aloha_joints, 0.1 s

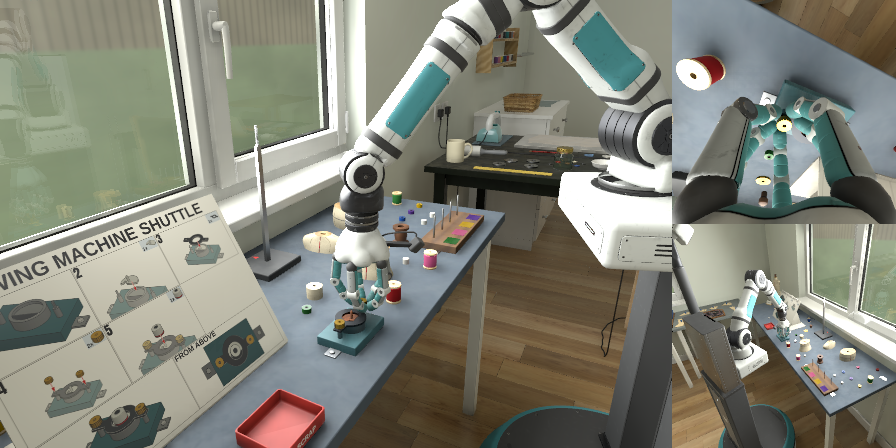R joints -19 38 105 0 37 -20, 556 177 51, 0 1 -100, 78 63 1, 23, tips 0 -18 146, 18 -7 146, 18 10 145, -16 12 145, -15 -6 145. Torso joints 637. Base. Camera 432 965 506, 20 -92 -35, -98 -20 -3
[-0.338, 0.656, 1.830, 0.008, 0.649, -0.350, 0.14, 0.000, -0.018, 0.146, 0.018, -0.007, 0.146, 0.018, 0.010, 0.145, -0.016, 0.012, 0.145, -0.015, -0.006, 0.145, 0.637, 0.000, 0.000, 0.000]

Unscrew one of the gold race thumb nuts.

[-0.339, 0.658, 1.824, 0.002, 0.652, 0.117, 0.15, 0.000, -0.018, 0.146, 0.018, -0.007, 0.146, 0.015, 0.017, 0.147, -0.015, 0.012, 0.145, -0.014, -0.006, 0.144, 0.637, 0.000, 0.000, 0.000]
